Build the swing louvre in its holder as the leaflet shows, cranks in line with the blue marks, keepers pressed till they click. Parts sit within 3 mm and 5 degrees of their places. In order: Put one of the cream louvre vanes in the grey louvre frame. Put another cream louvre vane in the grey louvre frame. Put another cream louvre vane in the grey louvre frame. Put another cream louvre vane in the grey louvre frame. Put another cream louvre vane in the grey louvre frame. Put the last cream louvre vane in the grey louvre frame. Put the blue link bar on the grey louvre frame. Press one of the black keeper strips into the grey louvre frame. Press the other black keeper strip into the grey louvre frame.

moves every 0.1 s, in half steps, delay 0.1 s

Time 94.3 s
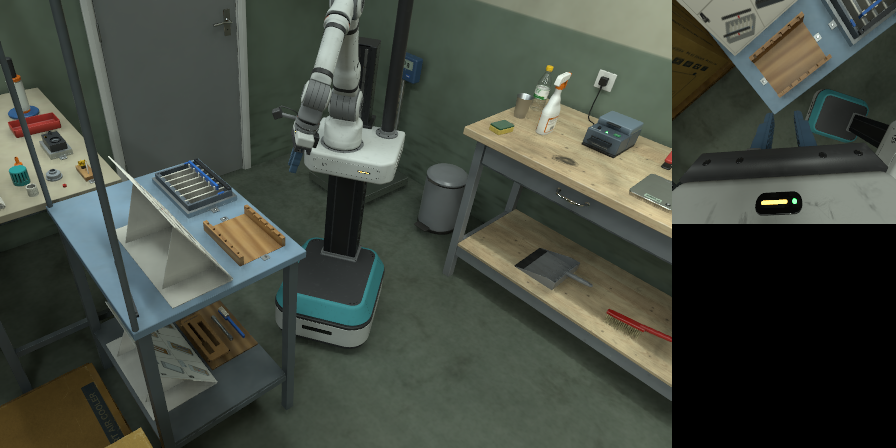C537 R487698573475597496484500599028e517599657

B502511614
B504514614
B504515612
B504515608
B505517600
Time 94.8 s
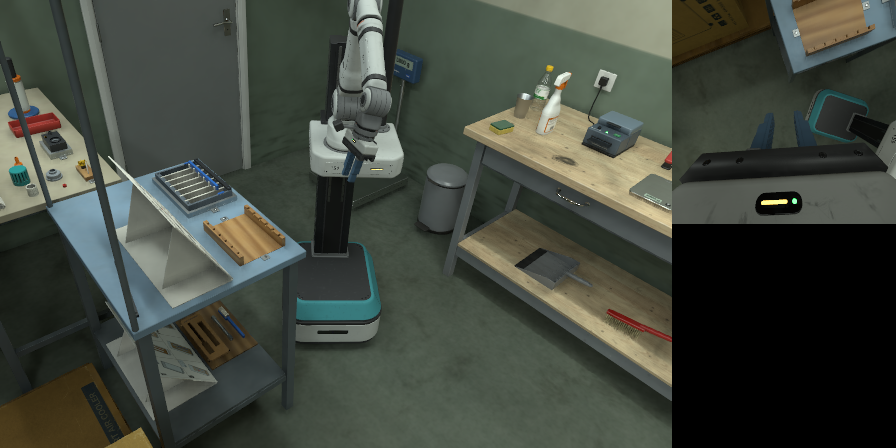C537 R529698567477597488453500588028e530599656

B507521585
B503518572
B500517569
B501521560
R509504497 B500523548
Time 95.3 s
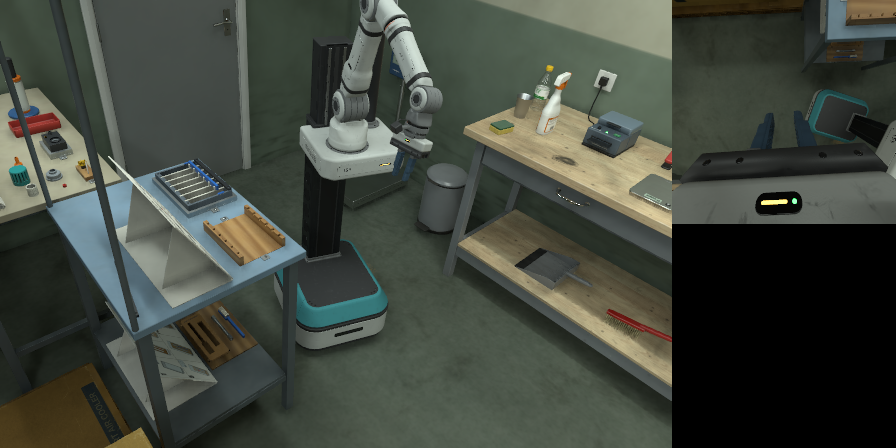C537 R565697571482597482430501571028e542599656

B497521543
B498522540
B498525528
R509504497 B496524518
R494498500500502500500
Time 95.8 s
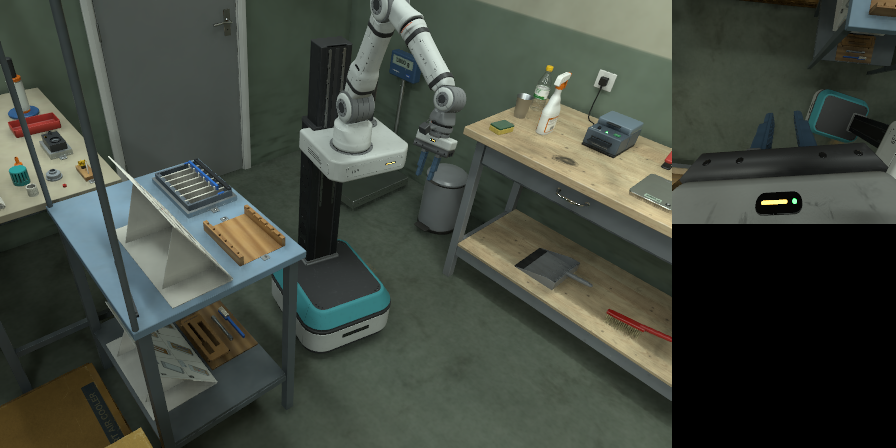C537 R581698574483597480422500563028e548599657

R492496503
hold
hold
hold
R498498501
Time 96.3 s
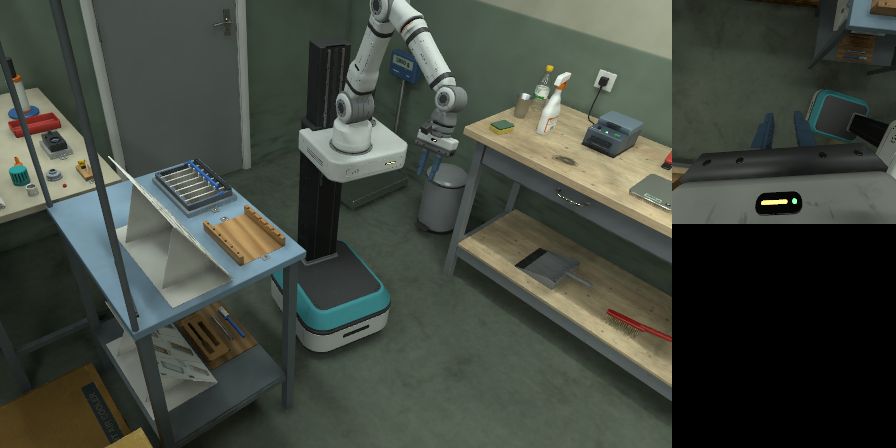C537 R581698574484597480422500563028e549599657

hold
hold
hold
hold
B500500500
B503500500
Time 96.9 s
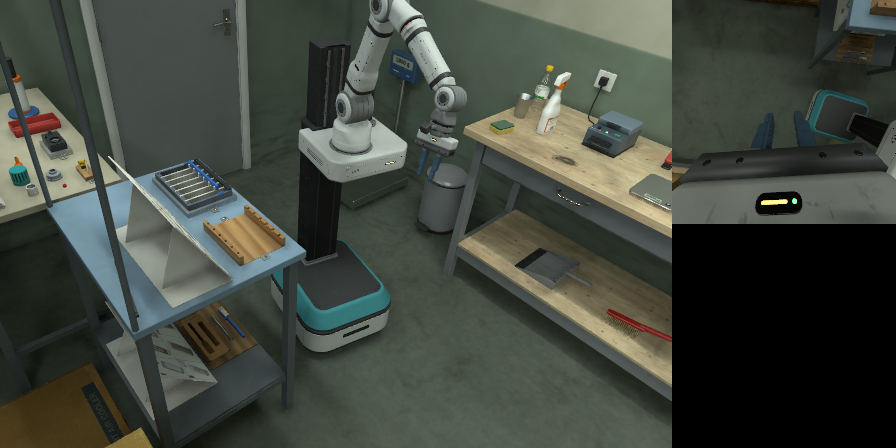C537 R581697574484597480422500563028e549599657

B504500501
B506500502
B511500501
B516501501
B521500501
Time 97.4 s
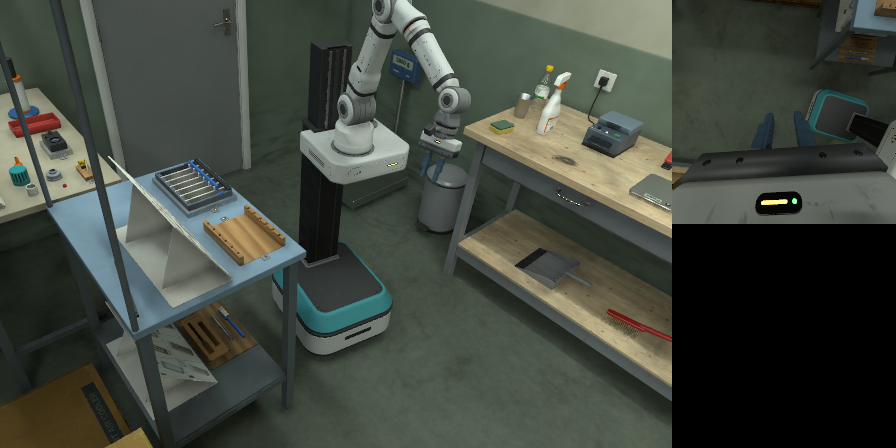C537 R584697571484597480422500562028e551599653

B525500499
B529500499
B533500499
B537500500
B539500501
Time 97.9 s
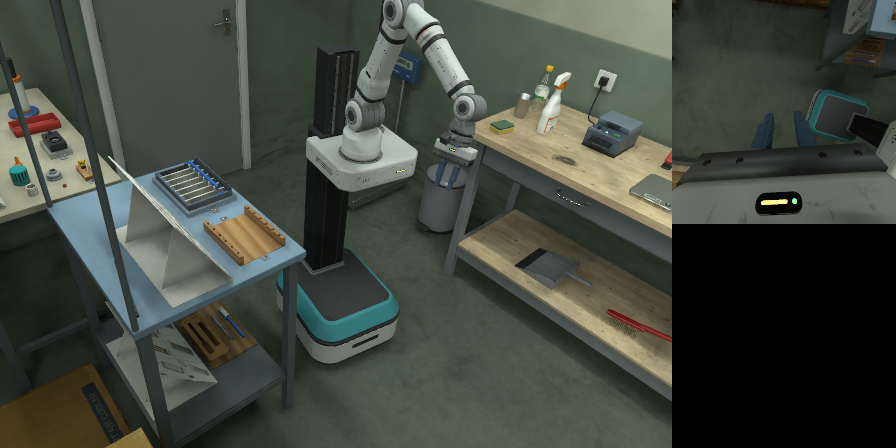C537 R593697559484597479421500561028e559599641

B542500503
B544500503
B547500504
B549501505
B550501505
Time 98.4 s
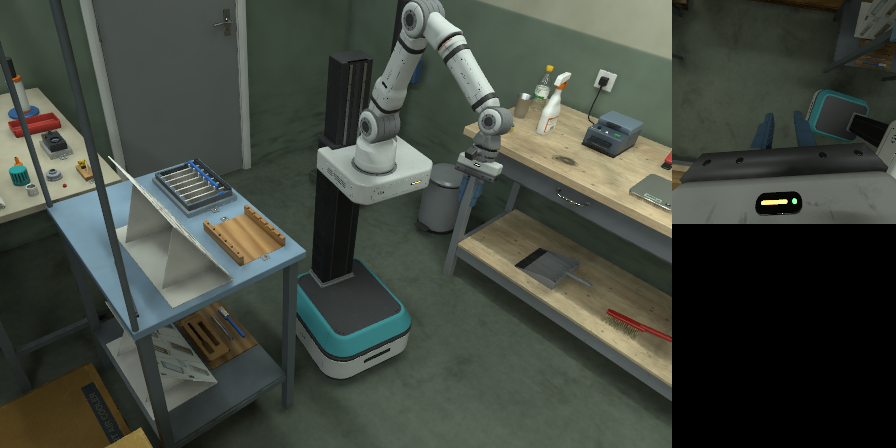C537 R606697540484597479420500560028e571599622

B551501504
B552501504
B553501504
B553501503
B553501503
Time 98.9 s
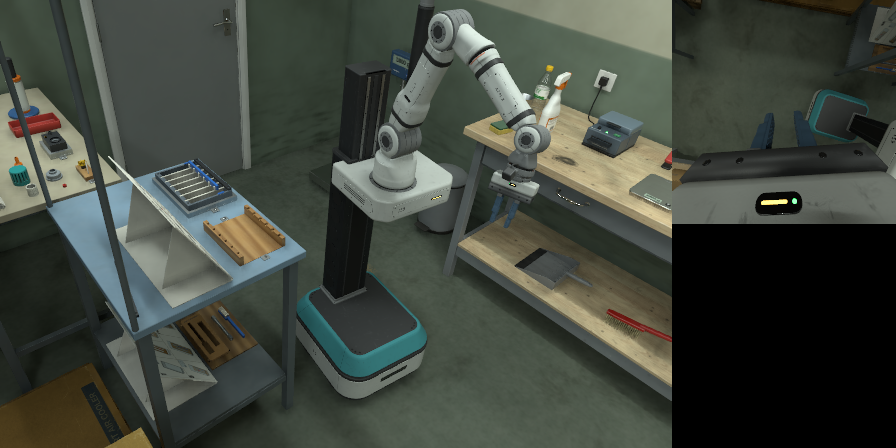C537 R625697518485597479418500558028e587599599

B553501503
B552501502
B551501502
B550501501
B549501501
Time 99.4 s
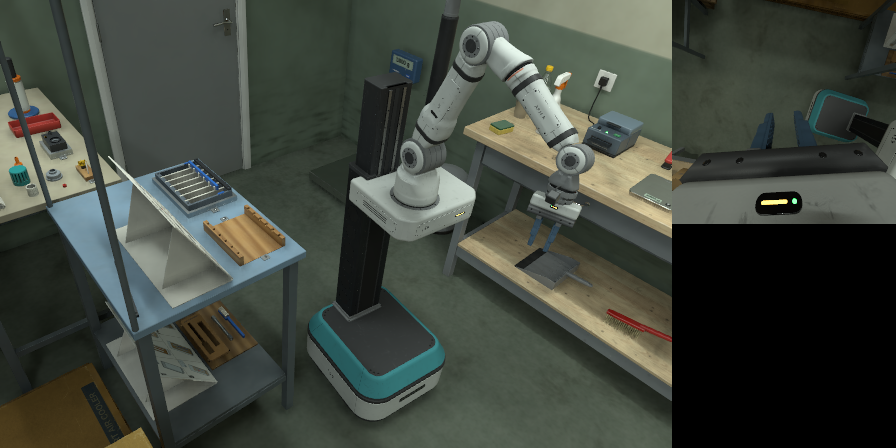C537 R643698496485597479417500556028e603599576

B547501501
B544501501
B542501500
B539502499
B536502499
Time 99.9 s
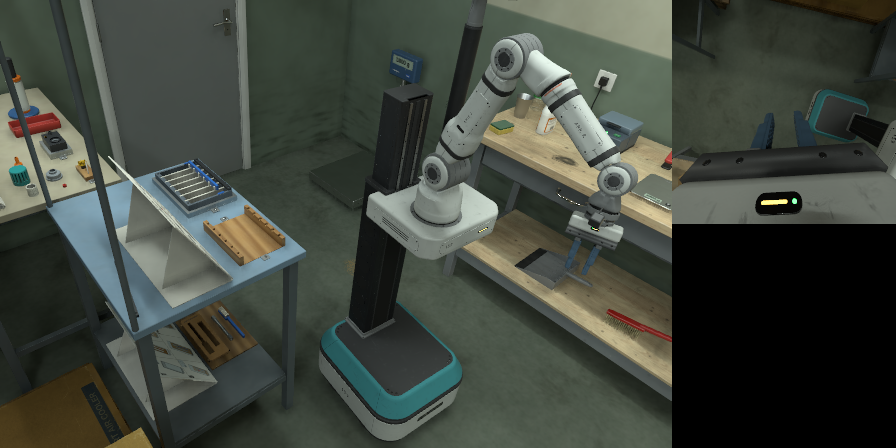C537 R660698476486597478416500554028e618599555

B533502497
B530502496
B526502496
B523502495
B519502495
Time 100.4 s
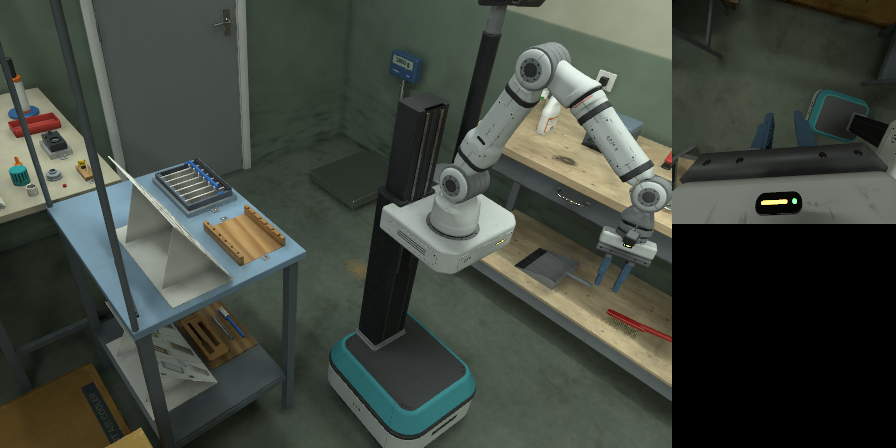C537 R672698463486597478415500552028e629599542

B515502496
B511502496
B506502497
hold
hold
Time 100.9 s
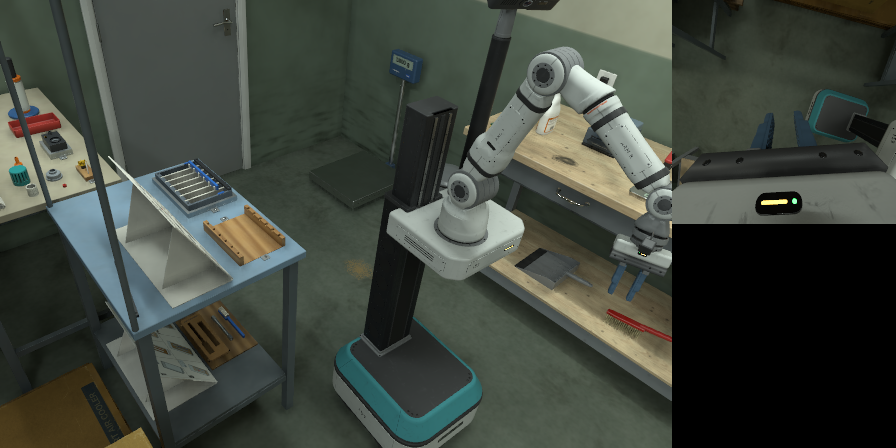C537 R676698457486597478415500552028e633599536

hold
hold
B500500500
B501500498
B502500494
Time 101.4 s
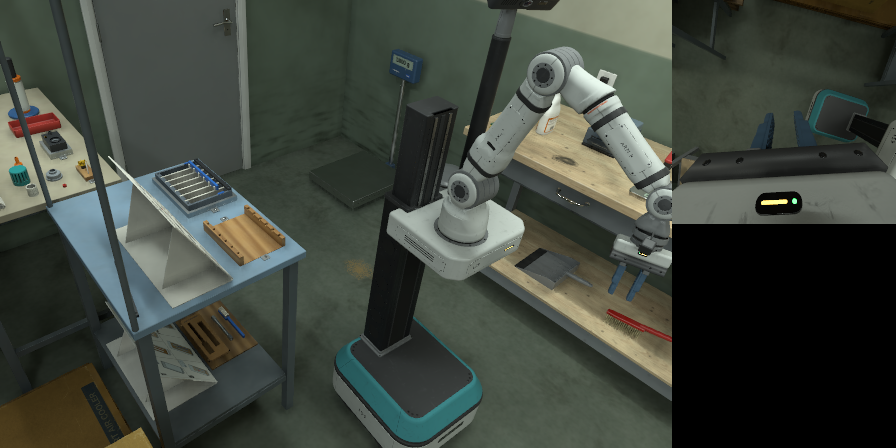C537 R676697458486597478415500552028e633599536

B503500488
B504500481
B505499475
B507499468
R499500498 B508499462
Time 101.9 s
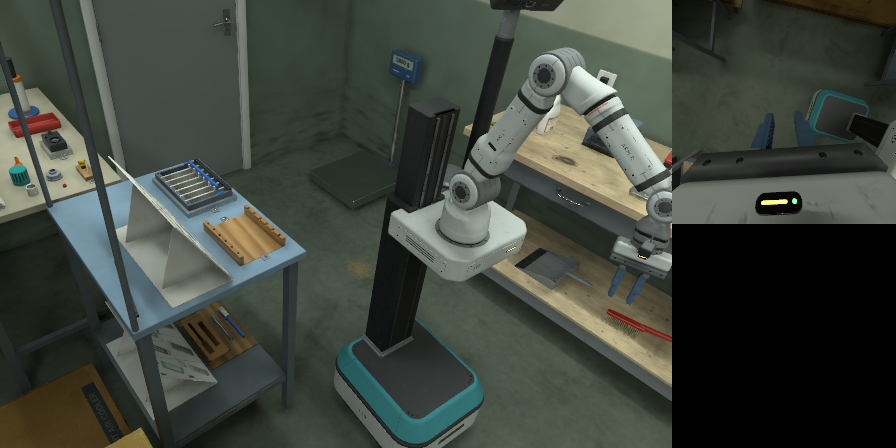C537 R674697454486597478416500555028e634599534

B509499455
R497500499 B511498449
B512497442
B513496436
B514496431
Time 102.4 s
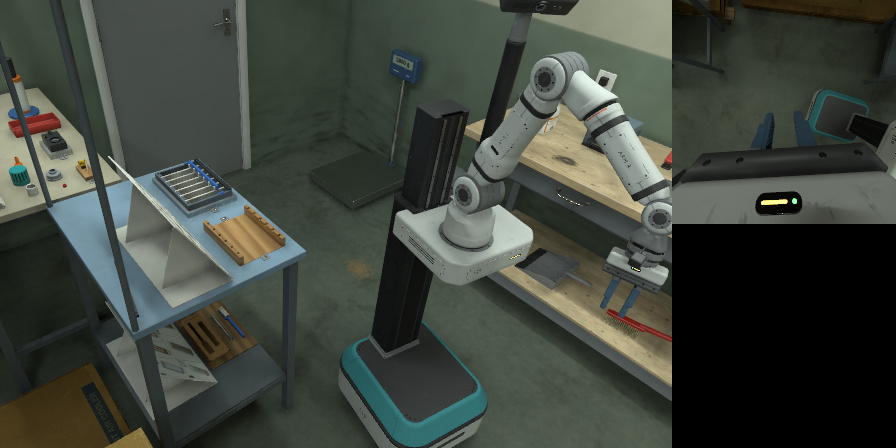C537 R665697443484597480422500563028e633599527

B516495430
R500500500 B517494427
B518493423
B518492420
B519490419
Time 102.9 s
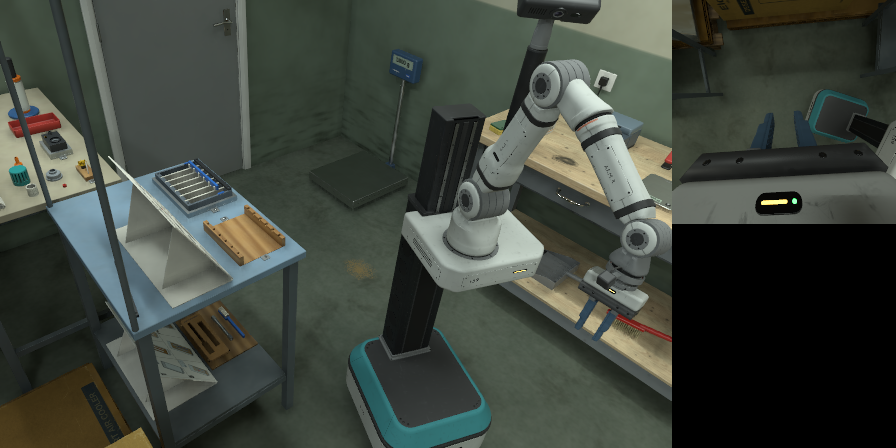C537 R643698427480597484437500578028e628599515

R497500499 B520489424
B521488423
B523486423
B526483423
B525484418
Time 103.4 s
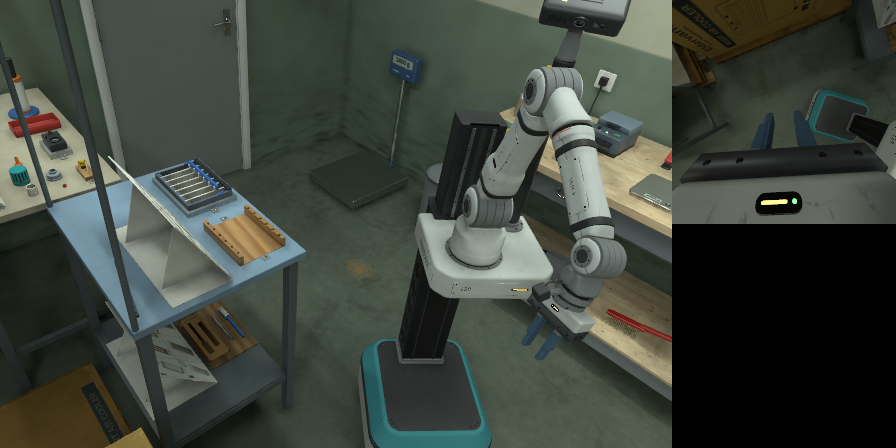C537 R609697414476597490460500592028e619599502

B525483414
B527480415
R493502498 B527479414
B524481409
R509494507 B527476410
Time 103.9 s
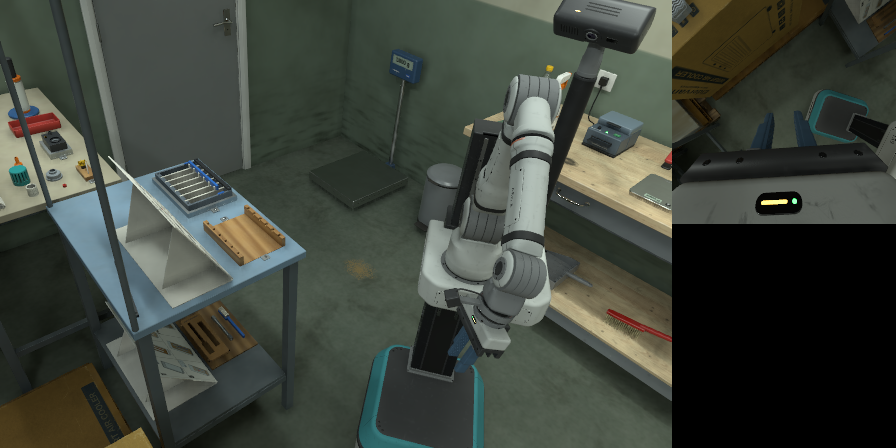C537 R567698406475597498490500599028e605599489

B531471418
B527474415
B526475411
B528468420
B526467415
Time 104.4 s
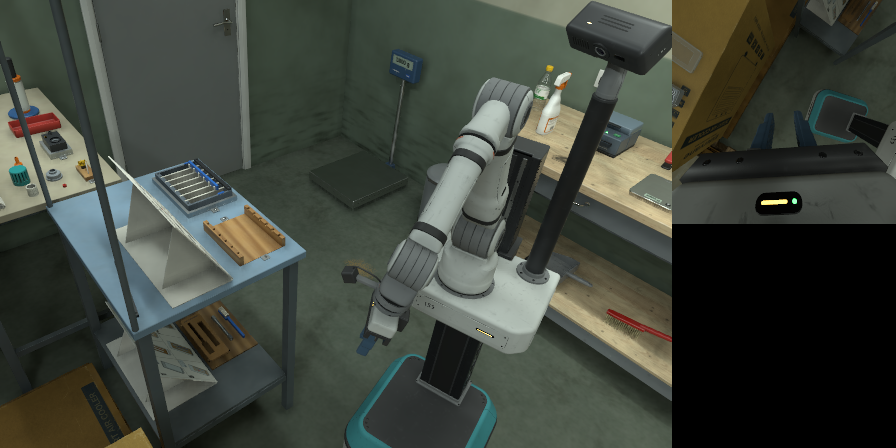C537 R526697415474596506523500597028e585599479

B520470408
B524463414
B526457424
B523460417
B521459410
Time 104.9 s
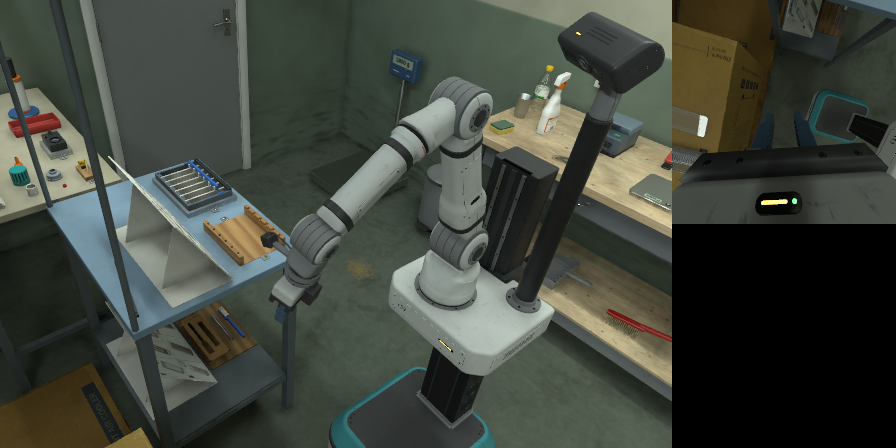C537 R483698434478597514553500585028e563599476

B526452422
B526450421
B523453416
R517490494 B529448421
B531444428
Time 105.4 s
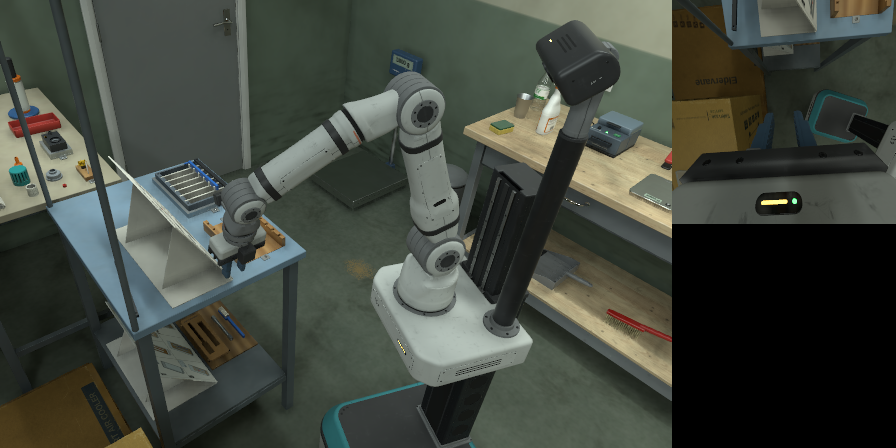C537 R457697465484597520578500563028e545599479

B527448426
B524448425
B527442441
B526441438
B522443434
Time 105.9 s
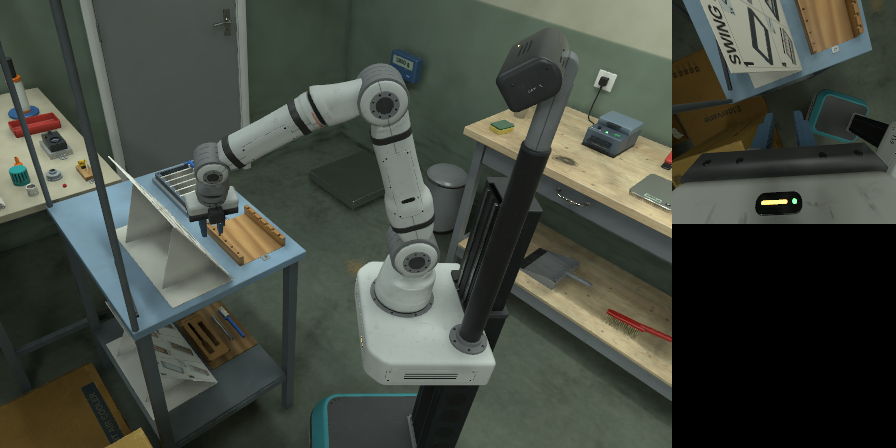C537 R438697498489597524592500540028e526599488

B523440437
B523437448
B520438446
B517437445
B518434454
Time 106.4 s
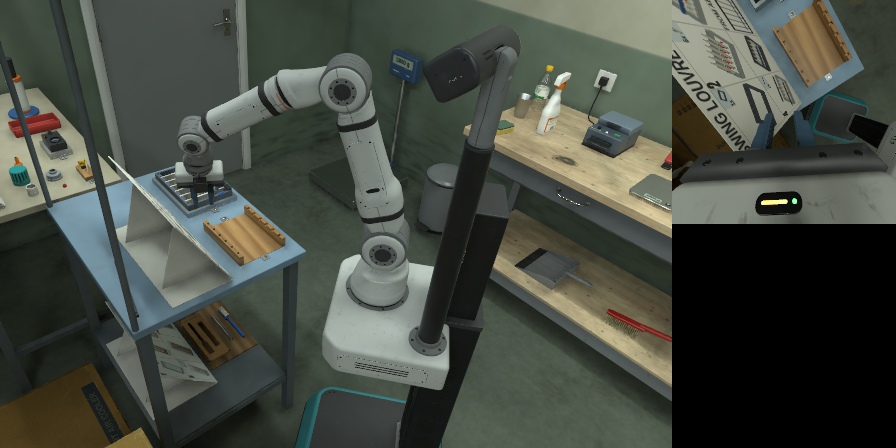C537 R429698529496597525599500517028e513599498

B515433456
B512434458
B512432465
B512429473
B509430475
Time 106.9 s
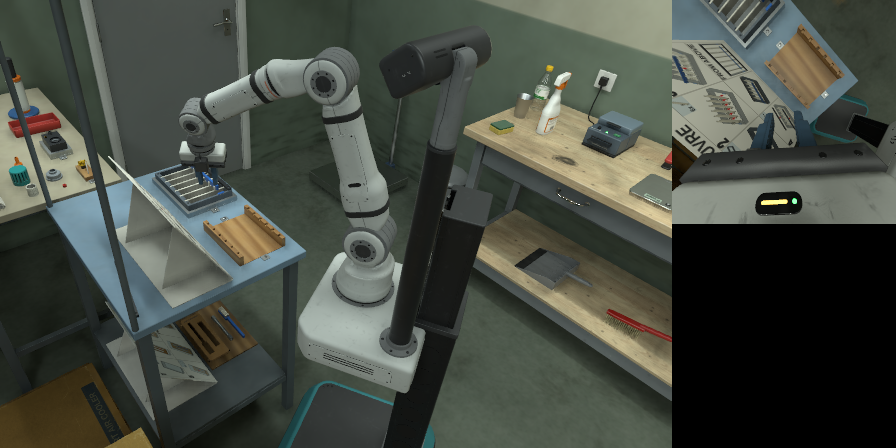C537 R428697551500597526600500501028e505599507

B506429479
B505428487
R500500500 B504427492
B503427497
B501427503
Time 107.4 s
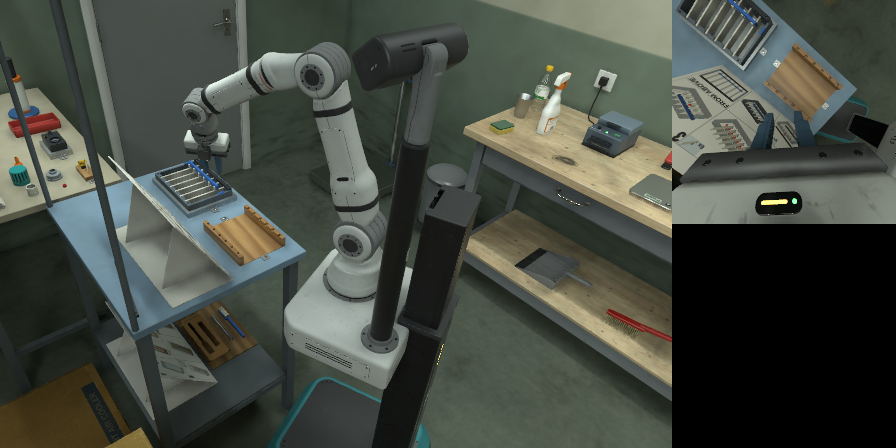C537 R428697565503597526600500490028e501599513

hold
hold
hold
R499500498
hold
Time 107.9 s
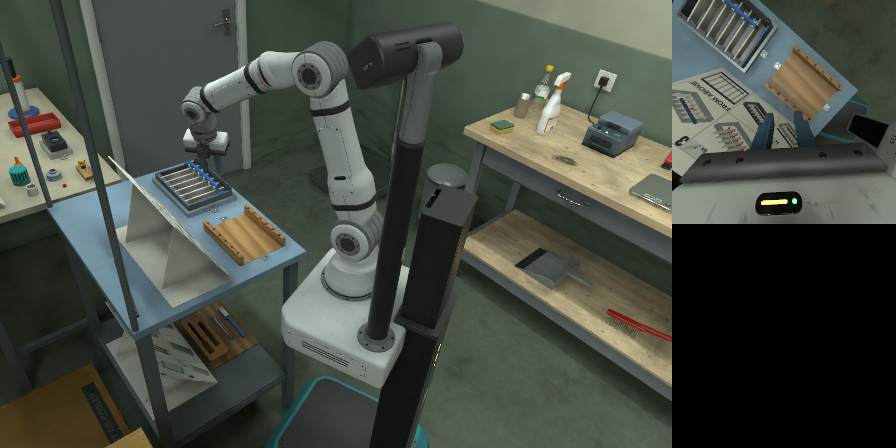C537 R427697565503597526600500490028e500599513

hold
hold
hold
R483498489501496502500 B500500500
R461494476501490504500
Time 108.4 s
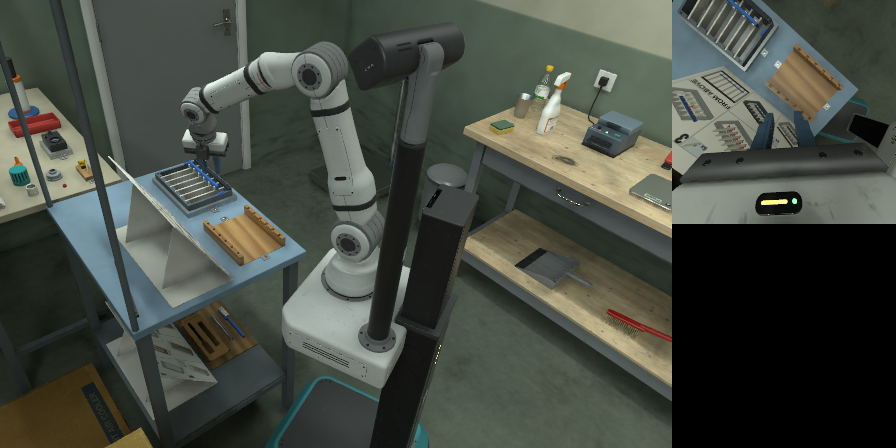C537 R426697564502597526600500491028e500599513

R433490456502482506500
R413492448502478506500
R412486438503476508500
R408488429503474509500
R405490419504474511500
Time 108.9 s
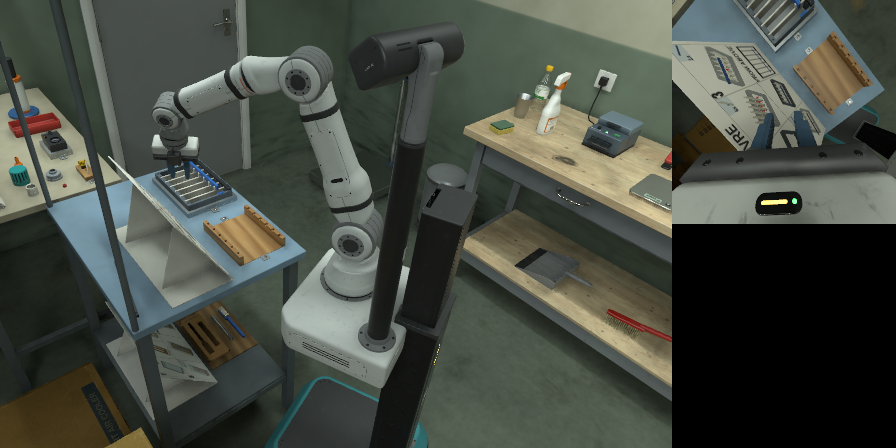C537 R406695550492596527599505510028e493601510

R407490414502472512500
R410492411502472510500
R414500410501474508500
R424526415499476504500
R438556422499478498500
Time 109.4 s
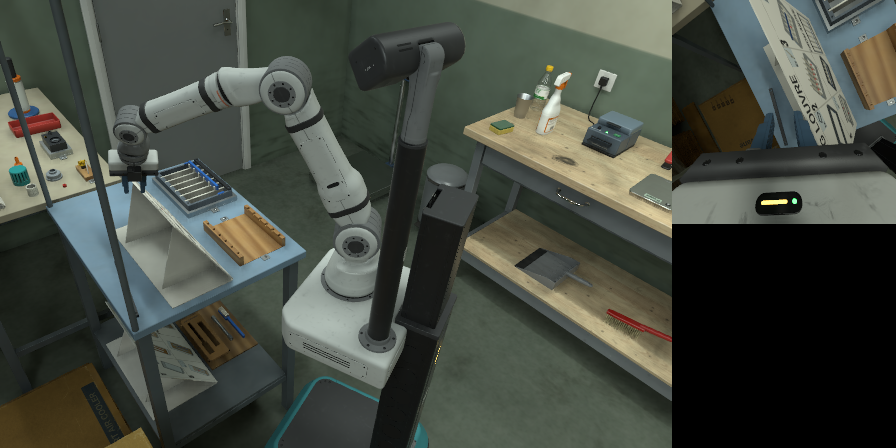C537 R382694527478594526593513534028e483605504

R454584438499482492500
R469600450500486487500
R483600464499490485500
R492588473500492487500
R498564484499494492500
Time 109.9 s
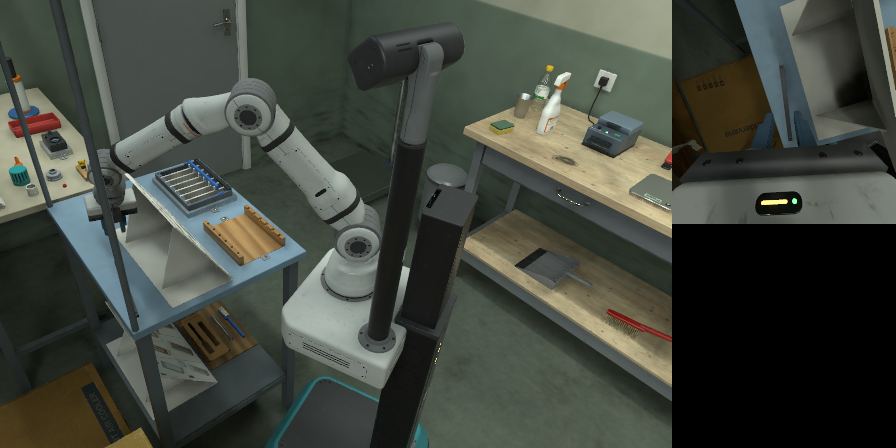C537 R373717513484596523589503546028e465616499

R498540490500496494500
R499518496
hold
hold
R503498501
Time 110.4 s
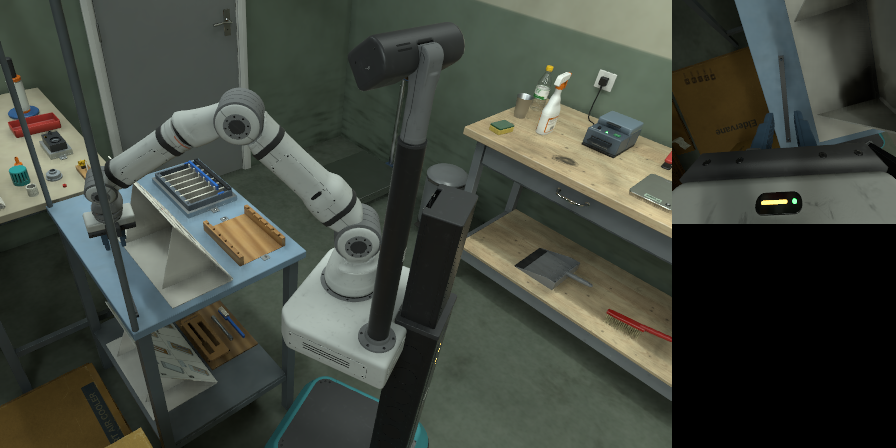C537 R372725511488597523587500549028e459621498

hold
hold
R500516500
R500536500
R498566501
R499588503
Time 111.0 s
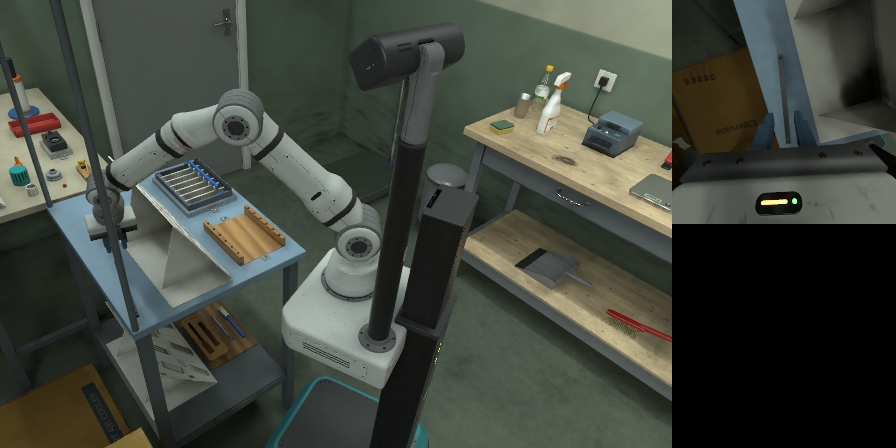C537 R373729511487597523587500548028e458623498

R499600503
R499602503498498501500
R499592503
R499576503
R499552503
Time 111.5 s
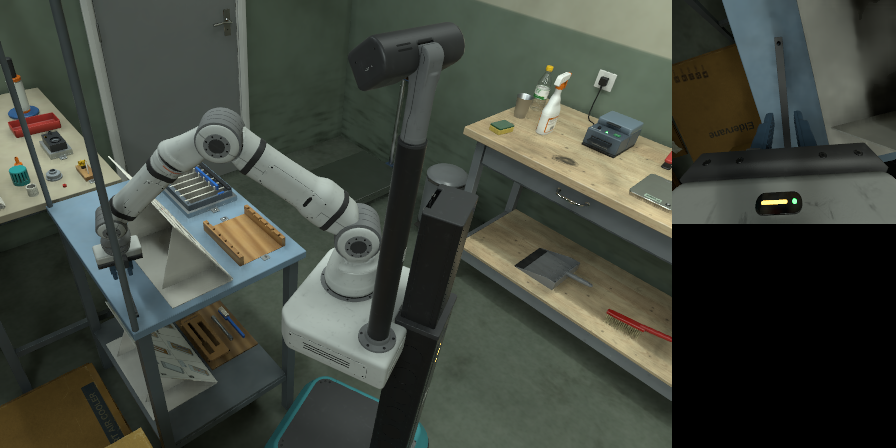C537 R372754511488597522587500549028e448635499

R499532503
R499514503
R500504500
hold
hold
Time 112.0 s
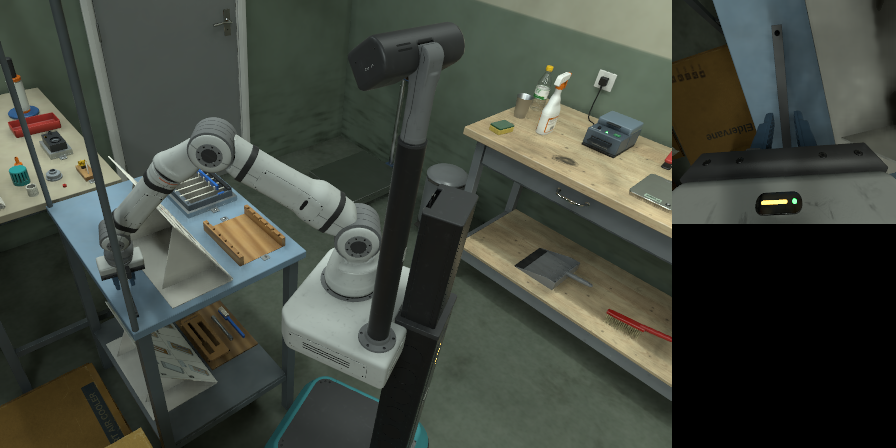C537 R371762512487597522587500549028e444640499

hold
R499508503
R499516504
R499516504
R499510503
hold
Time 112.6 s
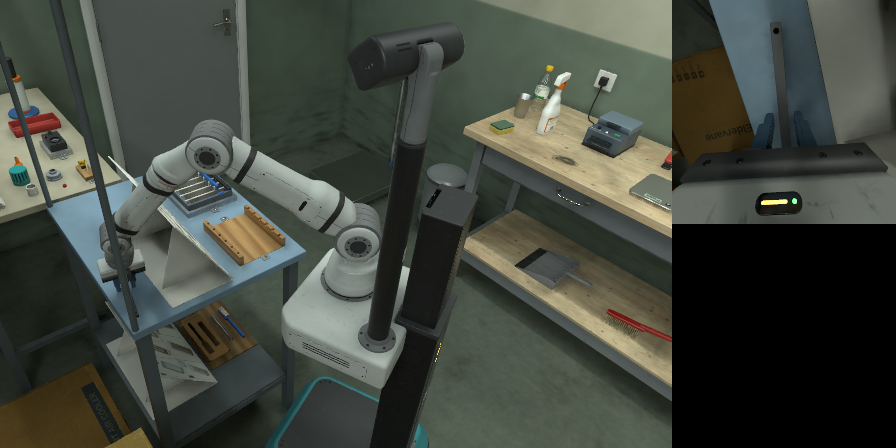C537 R371765513487597522587500549028e443641499

hold
R500500500500500500472
hold
hold
hold
hold
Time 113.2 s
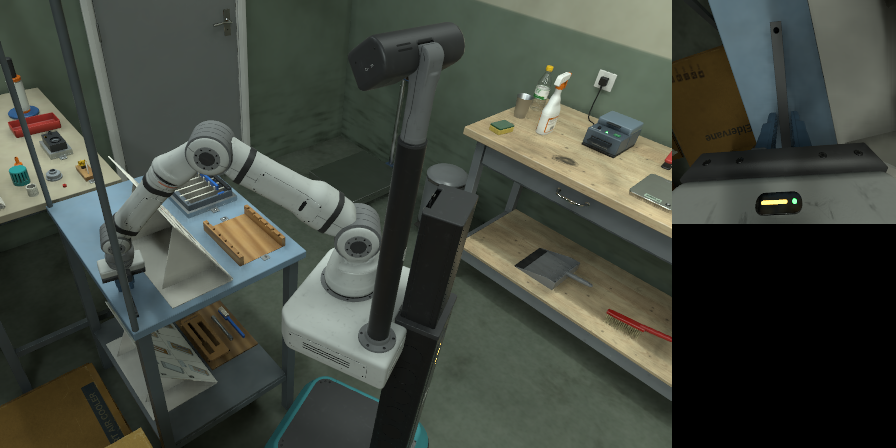C537 R371766513487597522587500549014e443642499

hold
hold
hold
R506482504
R513460508
R524434513
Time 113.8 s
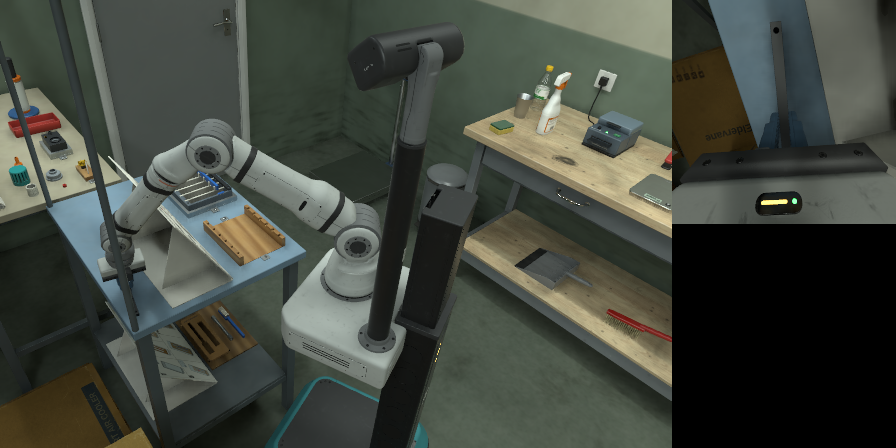C537 R372763513487597522587500549013e443641500

R527418516502498499500
R516418514502496499500
R497426510502492499500
R472420506503486501500
R455404506503480501500
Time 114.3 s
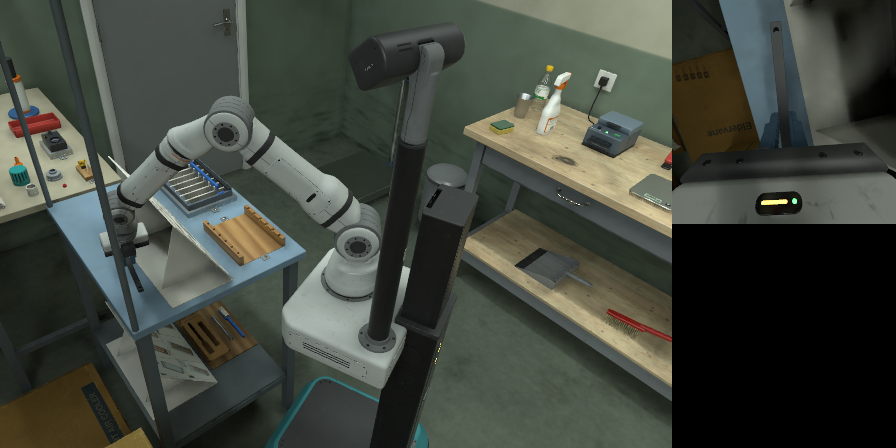C537 R374743517486596523585500553013e453628501

R451394505502476499500
R451392507502472495500
R457392509502468493500
R461390510498466494500
R466386512496466495500
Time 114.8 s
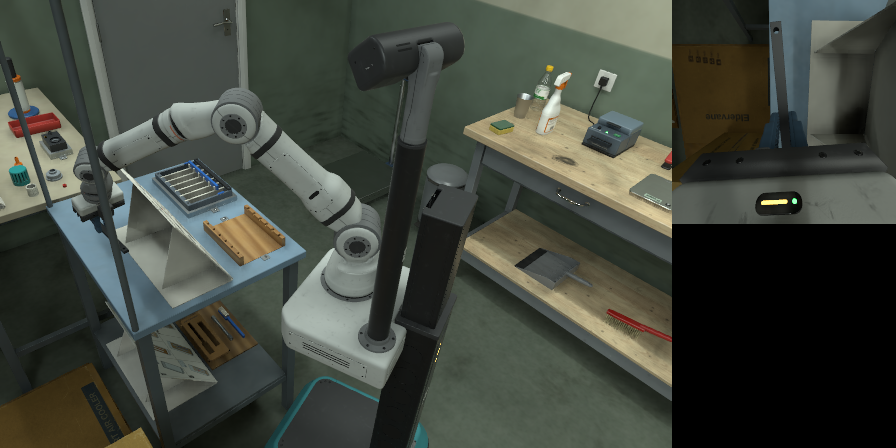C537 R362714518483597520568497573013e458623502

R471386515497466497500
R481386518497468499500
R488388519498472501500
R497398520497478503500
R500416519498484505500
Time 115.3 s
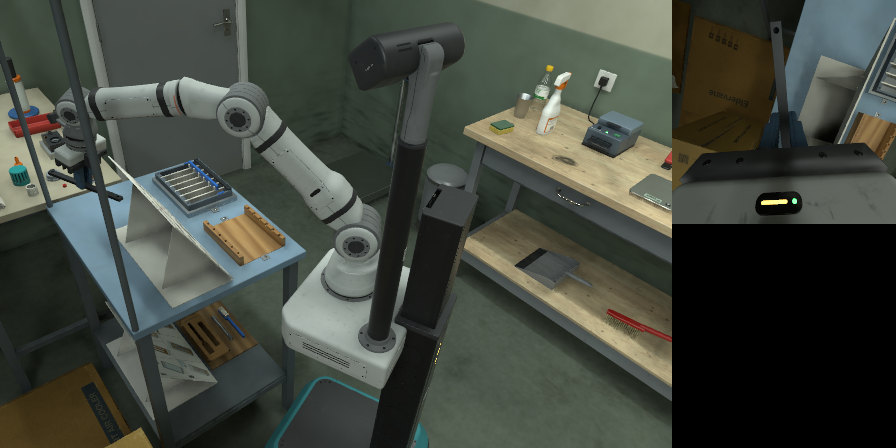C537 R356683522480597512544498590013e460621506

R504440516499490504500
R504462511501496504500
R502482506501498502500
hold
R500500500
